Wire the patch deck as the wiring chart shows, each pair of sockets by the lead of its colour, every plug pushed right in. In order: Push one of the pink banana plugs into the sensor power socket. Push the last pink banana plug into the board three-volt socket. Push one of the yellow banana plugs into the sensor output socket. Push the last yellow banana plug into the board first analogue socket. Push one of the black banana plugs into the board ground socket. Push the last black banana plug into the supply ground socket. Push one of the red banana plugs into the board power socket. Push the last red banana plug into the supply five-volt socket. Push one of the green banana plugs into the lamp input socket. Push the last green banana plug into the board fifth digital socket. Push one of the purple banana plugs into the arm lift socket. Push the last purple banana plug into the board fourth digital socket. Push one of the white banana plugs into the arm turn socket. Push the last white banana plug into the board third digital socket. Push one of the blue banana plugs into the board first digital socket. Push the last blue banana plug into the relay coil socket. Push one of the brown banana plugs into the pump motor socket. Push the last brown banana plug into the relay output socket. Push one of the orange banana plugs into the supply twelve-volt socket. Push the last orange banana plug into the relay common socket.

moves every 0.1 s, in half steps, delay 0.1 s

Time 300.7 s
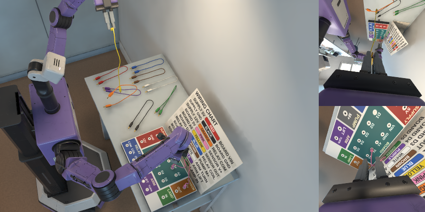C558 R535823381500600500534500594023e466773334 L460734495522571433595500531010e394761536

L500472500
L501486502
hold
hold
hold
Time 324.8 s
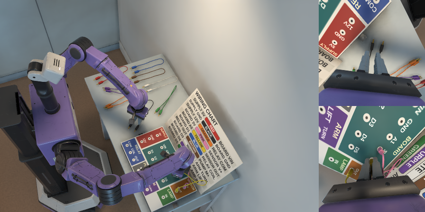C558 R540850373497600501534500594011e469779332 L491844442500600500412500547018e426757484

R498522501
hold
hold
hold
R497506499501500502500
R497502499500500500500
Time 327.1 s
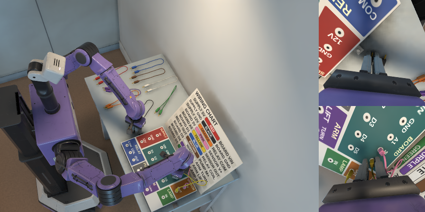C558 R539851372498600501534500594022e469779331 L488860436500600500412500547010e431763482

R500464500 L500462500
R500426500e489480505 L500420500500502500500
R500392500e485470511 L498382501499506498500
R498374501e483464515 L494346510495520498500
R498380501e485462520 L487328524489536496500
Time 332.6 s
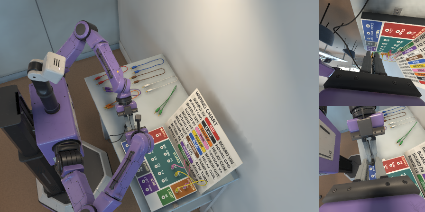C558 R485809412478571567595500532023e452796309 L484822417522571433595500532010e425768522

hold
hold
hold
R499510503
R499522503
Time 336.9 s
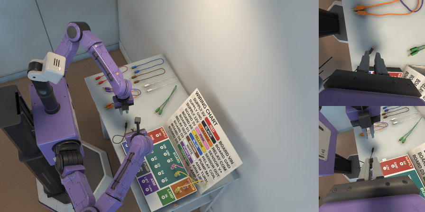C558 R485819414477571567595500532011e453800309 L473837451500600500596500529018e419756510

L514542487500554500500
L514576487500552500500e552546507
L511602490500540500500e555550505
L505610496500524500500
L501602497
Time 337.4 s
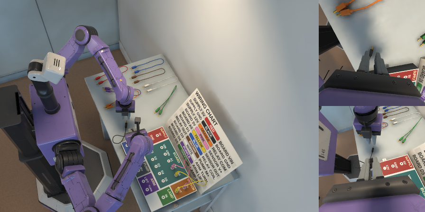C558 R485819414477571567595500532011e453800309 L475849448500600500600500499018e427763511

L499572498
L498542501499500498500
L498518501
L499506503499498498482
hold
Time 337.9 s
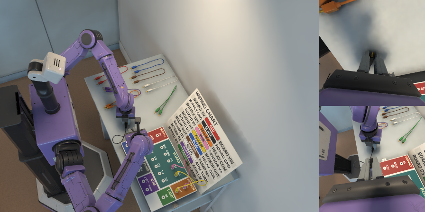C558 R485819414477571567595500532011e453800309 L475860448500600500600500496018e432768510

L500500500500500500500
hold
L500496500
R502500499501498497500 L500482500
R506500499502494495500 L502458499
R520500495505482482500 L509418500495496498500
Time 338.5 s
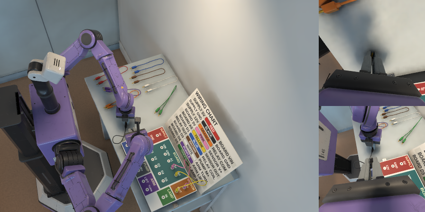C558 R485819414477571567595500532011e453800309 L475860448500600500600500496010e432768510

R538500491510468469500 L518378500485492496500e457476536
R559500485516450450500 L536342501470486492500e447482561
R576500482519434438500 L552324502453480489500e446494574
R586502477515424429500 L567332502439474487500e456512580
R592504474505416422500 L579356503430470487500e468530582
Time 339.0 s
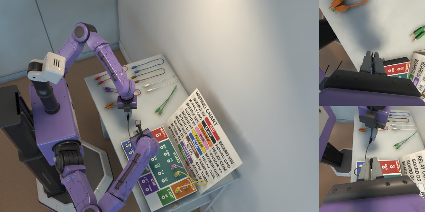C558 R492819412477571567582477552011e455798310 L480837448504599487600496503010e424764517

R596508468487410420500 L583398503424468489500e485550580
R597510466466404419500 L587436506425468491500e498566576
R598514460444402424500 L588468509433474494500e510570564
R598522460431406433500 L586484513443478496500
R589540460427422448500e553444594 L580494515461486496500
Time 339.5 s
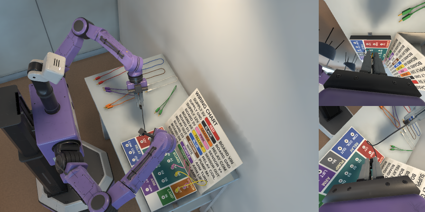C558 R511821406482587546517457588011e464787321 L495816448517582445597496525010e421772532

R579560465432440464500e546470580 L570498513477492498500
R555580472450464477500 L555500509
R535592481467482487500 L537502504
R519590489 L521500503
R506576495
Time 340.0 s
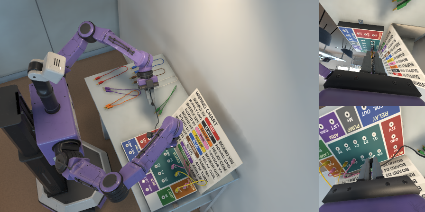C558 R526832400495600502472496596011e473781335 L509815451522571433595500531010e426780534

R502548499
R500526500
hold
hold
hold
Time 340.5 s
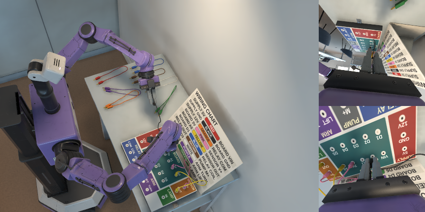C558 R527843399497600499471500596011e474784335 L510815451522571433595500531010e427780533

hold
R500504500
R499508503
R499512503
R499514503
R501514502
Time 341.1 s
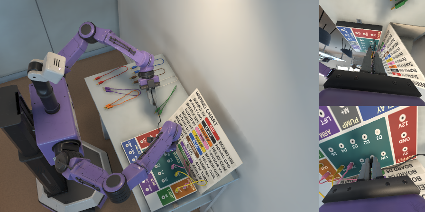C558 R526844399497600499472500596011e475784335 L510815451522571433595500531010e427780533

R501514502e504510498
R500514500e503510496
R498514501e504510498
R497518499e504508498
R497518499e504508500
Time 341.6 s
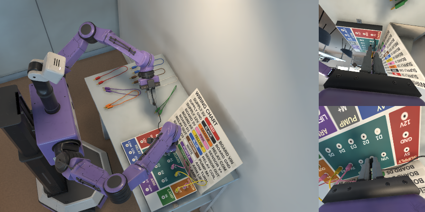C558 R527847400497600500472500596011e475786335 L510815451522571433595500531010e427780533

R497520499
R497520499
R499522498
R499526498
R500522500
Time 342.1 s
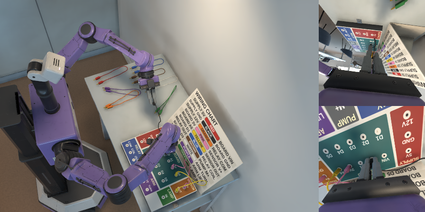C558 R527849400498600500472500596011e476787334 L510815451522571433595500531010e427780533

hold
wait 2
R497510499498500501500
R497502499500500500500
R497500499
hold
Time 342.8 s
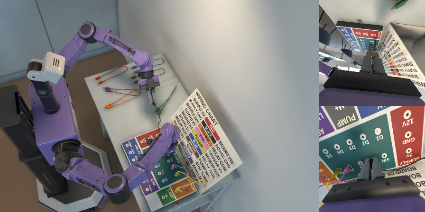C558 R527849400498600499472500596011e475787334 L510815451522571433595500531010e427780533

hold
hold
hold
R497500499500500500514
R497500499500500500512
hold
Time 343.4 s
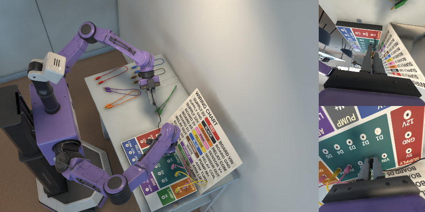C558 R526849400498600500472500596024e475786334 L510815451522571433595500531010e427780533

hold
R500496500
R501484502
R500464500
R500428500e492476506
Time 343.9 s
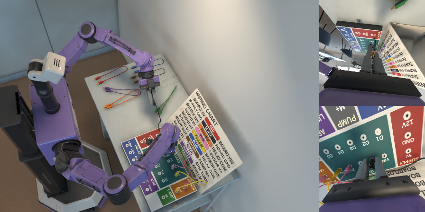C558 R526848400498600500472500596023e475786334 L510815451522571433595500531010e427780533

R500392500e487464510
R499366503504508503500e483454515
R499354503506516504500e478448519
R496348506515536508500e474444521
R494344512523552511500e473444522
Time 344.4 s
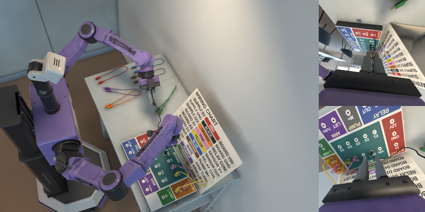C558 R526826400497600502476497597023e472779336 L510815451522571433595500531010e427780533

R488346530531568519500e473444528
R482356551533578524500e477446535
R474388576534582530500e482454537
R468422597532584536500e487466533
R463456610531582543500e492478526
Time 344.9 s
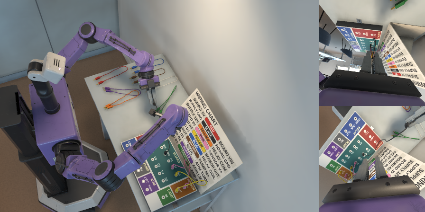C558 R523798408490596525525478594023e467768341 L510815451522571433595500531010e427780533

R463478615530582545500e495486518
R462490615530580550500e497490512 L500500500
R462496615530578554500e497492508
R463498613527572558500e502496508
R464506607525566557500
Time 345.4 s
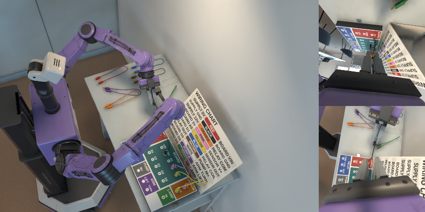C558 R515793433481582554581481556023e466764346 L510815451522571433595500531010e427780533

R471528589519552551500
R479550568516540539500
R487556539509524524500
R493550519506512513500
R496532506
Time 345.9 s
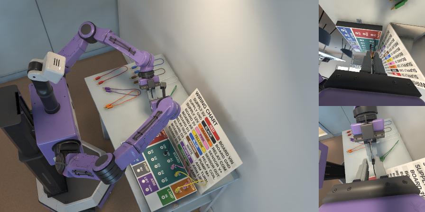C558 R511799446478571566595499532023e467765347 L510815451522571433595500531010e427780533

hold
hold
R500502500
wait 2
R501510502
R502522504
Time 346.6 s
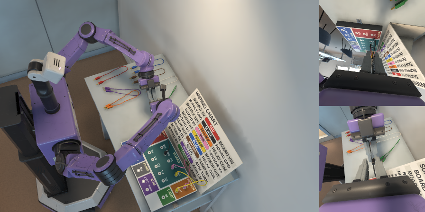C558 R511802446478571567595500531023e468766346 L510815451522571433595500531010e427780533

R501540506
R499552512
R498550514
R498538514
R498520510
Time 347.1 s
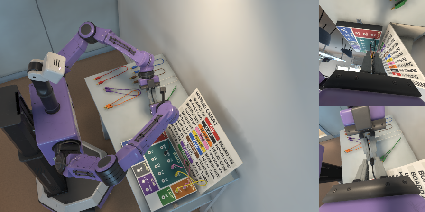C558 R511809447478571567595500531023e469767346 L510815451522571433595500531010e427780533

R498510505500500500478
hold
hold
R500500500
L497498499500500500515
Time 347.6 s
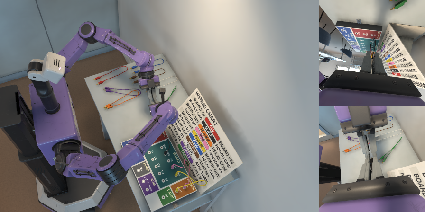C558 R511812449477571567595500532011e470768347 L510816451522571433595500531010e427780533

L497498499500500500508
hold
hold
L501500502
R501494493501500497500 L498498510
R502486486502496495500 L492492521
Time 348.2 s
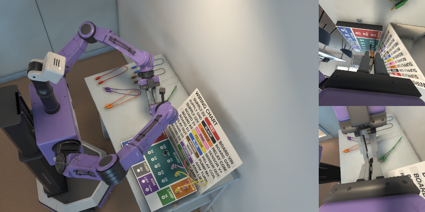C558 R511812449478571567595500531011e470768347 L510815451522571433595500531018e427780533

R502480472504486485500e496512473 L475484545
R499478461508472474500e496518464 L455478563
R493484452510452455500e495524456 L425478580
R488494446509436438500e493524457 L399480585
R483504441494420427500e491510471 L381484585
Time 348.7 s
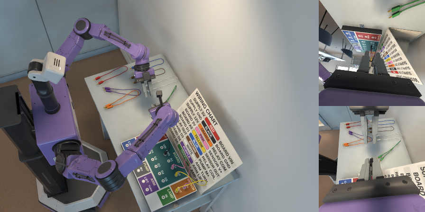C558 R511809442478571567587484546011e469770342 L502812462523571433595500532018e420780539

R484516437475414423500e489494490 L377486582
R484536433450420431500 L396490567
R486558429432432441500 L422494550
R489584430421454455500 L456498528
R493600433422474466500e487458552
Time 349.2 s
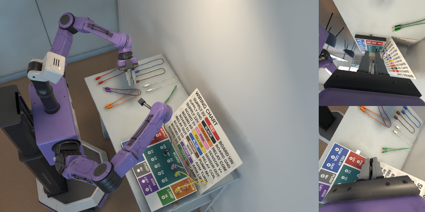C558 R507815430487592537538470588011e466769340 L482810476523571433595499532018e398784552

R495612447436490477500e498474547 L493500503
R495614462455496484500e511492537
R497606479474500492500
R498592490
R498564496
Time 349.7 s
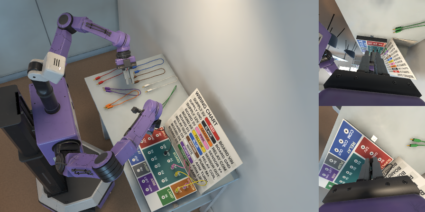C558 R506836421498600501529500596011e466764348 L480810477522571433595500531018e396785553

R499540498
R500518500
hold
hold
hold
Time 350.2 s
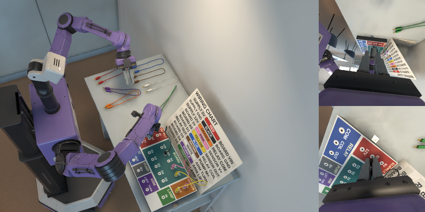C558 R506843421498600500529500596011e468765349 L480810477522571433595500531018e396785553

hold
R500502500
R501506502
R501512502
R501514502
R501516502
R501514502
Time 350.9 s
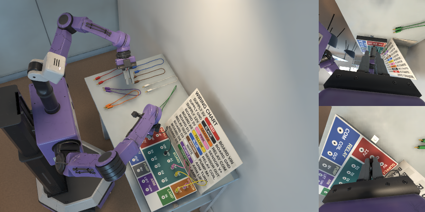C558 R506845421498600500529500596011e469766350 L480810477522571433595500531018e396785553

R500514500
R500514500
R498518501e507510497
R498518501
R498518501
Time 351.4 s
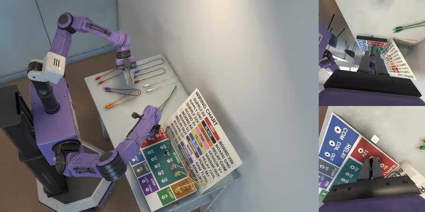C558 R507847421499600500529500596011e470766350 L480810476522571433595500531018e396785553

R498518501
R498522501
R498524501
R498520501
hold
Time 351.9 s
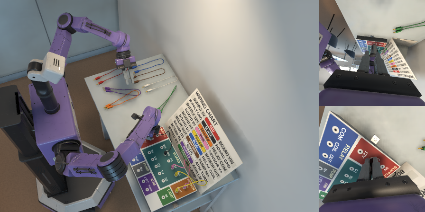C558 R507849421499600500529500596011e471767350 L480810476522571433595500531018e396785553

hold
hold
R498510501501500502500
R497502499500500500500
R497500499
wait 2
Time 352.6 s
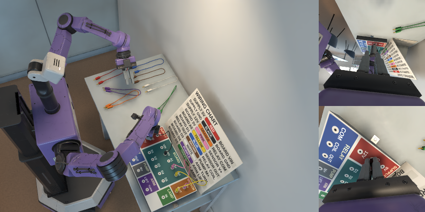C558 R507849421500600500529500596010e470767350 L480810477522571433595500531018e396785553

hold
R497500499500500500515
R497500499501500502512
hold
hold
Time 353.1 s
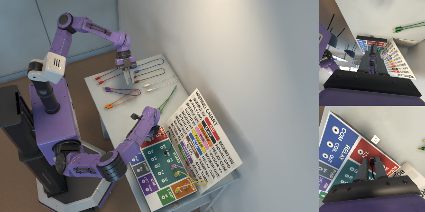C558 R506849421500600500529500596022e470767350 L480810477522571433595500531018e396785553

R501492502
R501476502
R500446500e487488495
R500408500e474478492
R500384500e468472493
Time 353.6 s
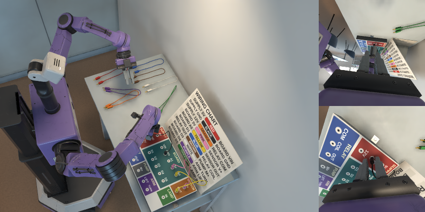C558 R506845421499600500529500596022e469766350 L480810477522571433595500531018e396785553

R500380500e467468500
R498400501e473474504
R498434501
R499464498
hold
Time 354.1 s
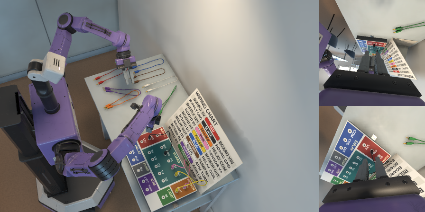C558 R506825421500600500529500596022e463761349 L480810477522571433595500531018e396785553

hold
hold
hold
B496500500
B484500500
B471500500
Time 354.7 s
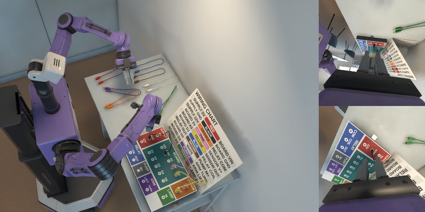C558 R506824421499600500529500596022e463760349 L480810476522571433595500532018e395785553

R493496499499500498500 B465500500
B471500499
hold
hold
hold
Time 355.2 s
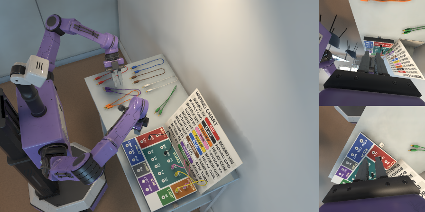C558 R493823416500600500529500596022e450760345 L467809472523571433595499531018e383785549

hold
hold
hold
hold
hold
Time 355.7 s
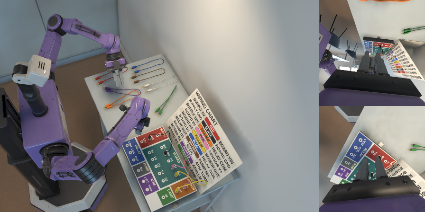C558 R494824417500600500529500596022e451760345 L468810472522571433595500531018e384785549

hold
hold
L494504505501494506500
L489512514502486514500
L477524531507472530500
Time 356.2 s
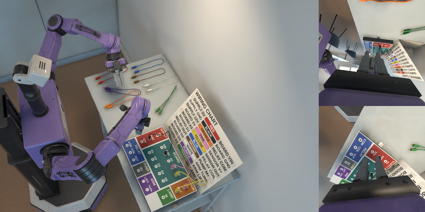C558 R494824417500600500529500596022e451760345 L468810473522571433595501533018e384785549

L465536543511458541500
L456546556516444552500
L450552563518434558500
L446554568519428559500
L445556570520424557500
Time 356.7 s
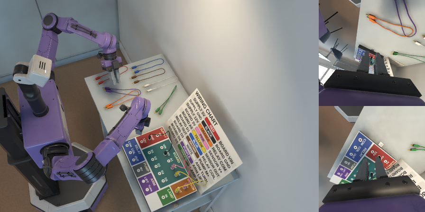C558 R494824417500600500529500596022e451760345 L461818482518582446575523562018e377784550

L443556571523420553500e458496500
L443556571526418550500e464506504
L444554573526416545500e468516508
L446554572526414541500e473528513
L446554572529414537500e475536516
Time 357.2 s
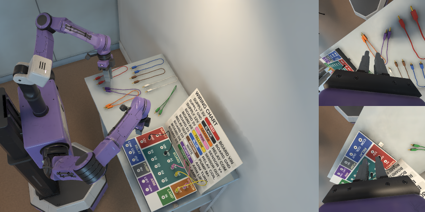C558 R494824417500600500529500596022e451760345 L450829496511594468521529593018e369784550

L445554570531412532500e479544517
L445552570531414528500e478546515
L447550567531416523500e477542513
L456546556527430516500e482534509
L468540544521446512500e490530507
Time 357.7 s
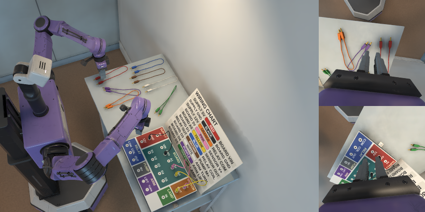C558 R494824417500600500529500596022e451760345 L438840511503600494456507589018e363794554

L482530526514468507500e494520505
L491518513e499512503
L495510504e500502500
hold
hold
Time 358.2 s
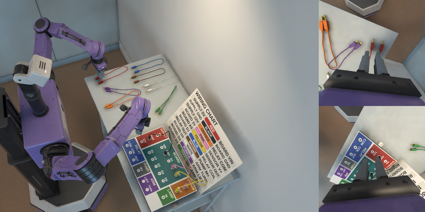C558 R494824417500600500529500596022e451760345 L436844515500600500443500582018e362796555

hold
L490514494
L481530487
L472562482
L471582481
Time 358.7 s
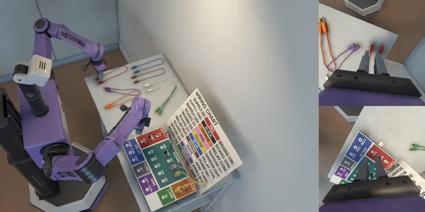C558 R494824417500600500529500596022e451760345 L434847514500600500444500583018e361797555

L478584486
L489566490
L496538495
L499518498500500500482
hold
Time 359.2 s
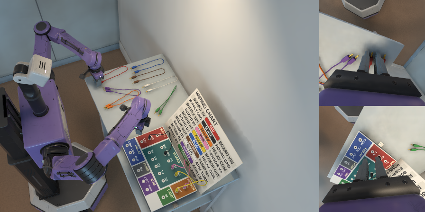C558 R494824417500600500529500596022e451760345 L431860511500600500443500582014e360804556

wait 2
L500498500
R505498502505506502500 L500486500
R510492502512516506500 L500464500
R522484505525532510500 L500422500
R532476507535548517500 L501380497497504499500e501466493
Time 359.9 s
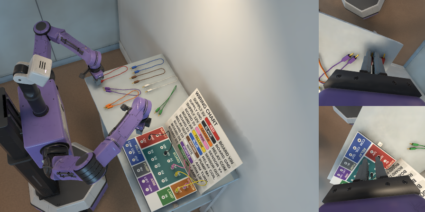C558 R495823417498600505535496593022e451761344 L431856511500600500443500582010e359803556

R544470508545560525500 L510346489495514498500e514450491
R548466508548568532500 L524328475489528496500
R553462508550570541500 L548328451483546492500
R554462508548570546500e520538468 L570342427479558488500
R553460510548566550500 L591378406475568485500
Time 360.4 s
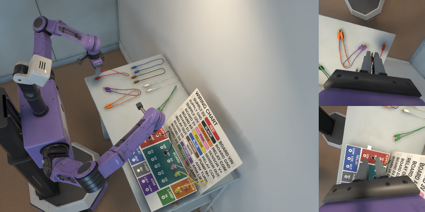C558 R503817419488593535571483569022e452765339 L435828507503600494457507590010e362793554

R553460508545560554500 L604418393474570482500
R545464507538550548500 L611456388474572477500
R536472505529538542500 L614478386474572473500
R521482503517524527500 L614492386477570469500
R510490502509512515500 L614496386478570466500e610504470
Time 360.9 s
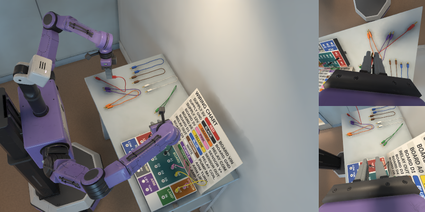C558 R513810420478574564594497535022e457772335 L455814487507597475505524597010e380778546

L614498386478568464500e609516468
L614498386478568462500e610526466
L614498386479566459500e607532459
L613496387480564457500e604536453
L613496387480562452500e601542448
